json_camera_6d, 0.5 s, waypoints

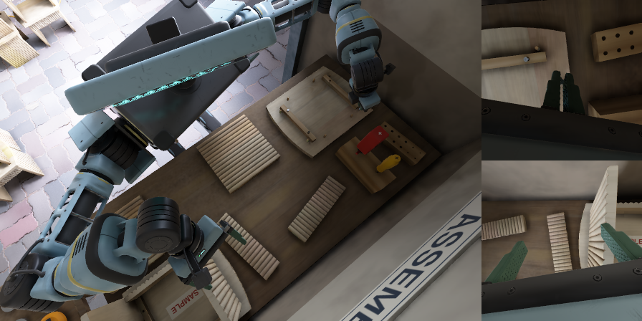R -38 227 544, 47 57 67, -63 75 -19, 110. L 434 -198 864, 39 22 89, 30 89 -35, 6. Base. Camera 880, -6 -33 -94
{"right": {"position": [-0.038, 0.227, 0.544], "rotation": [0.613, 0.329, -0.718, -0.632, 0.750, -0.195], "gripper": 0.110}, "left": {"position": [0.434, -0.198, 0.864], "rotation": [0.871, -0.402, -0.283, 0.297, 0.888, -0.351], "gripper": 0.006}, "base": [0.000, 0.000, 0.000]}

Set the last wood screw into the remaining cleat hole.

{"right": {"position": [-0.037, 0.226, 0.544], "rotation": [0.614, 0.331, -0.716, -0.631, 0.751, -0.195], "gripper": 0.110}, "left": {"position": [0.434, -0.198, 0.864], "rotation": [0.871, -0.402, -0.282, 0.297, 0.888, -0.351], "gripper": 0.000}, "base": [-0.011, -0.025, 0.184]}
